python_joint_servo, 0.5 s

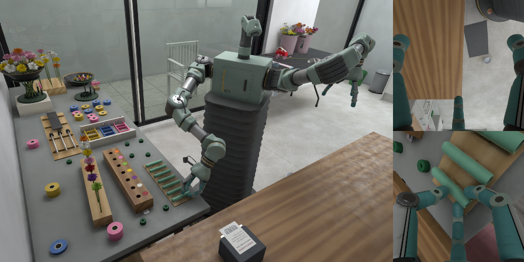R joints 78 0 -112 77 77 -100 -29, 595 -16 27, 53 -31 -79, -68 39 -62, 22, tips 0 -25 147, 17 8 147, -13 6 146. L joints 119 29 46 124 12 120 63, 47 504 405, 0 0 -100, 0 -100 0, 142, tips 0 82 147, 71 -41 147, -71 -41 147. Torso joints 397. Base. Camera 1363 370 858, -78 -36 -51, -44 90 4
right.servo_j([1.354, 0.001, -1.956, 1.338, 1.345, -1.740, -0.502])
right.gripper.move(0.022)
right.move_thumb(0.000, -0.025, 0.147)
right.move_index(0.017, 0.008, 0.147)
right.move_middle(-0.013, 0.006, 0.146)
left.servo_j([2.077, 0.500, 0.799, 2.173, 0.205, 2.096, 1.107])
left.gripper.move(0.142)
left.move_thumb(0.000, 0.082, 0.147)
left.move_index(0.071, -0.041, 0.147)
left.move_middle(-0.071, -0.041, 0.147)
torso.move(0.397)
base.move(0.000, 0.000, 0.000)

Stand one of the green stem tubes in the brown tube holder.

right.servo_j([1.396, 0.022, -1.937, 1.393, 1.386, -1.773, -0.471])
right.gripper.move(0.007)
right.move_index(0.011, 0.006, 0.145)
right.move_middle(-0.007, 0.006, 0.144)
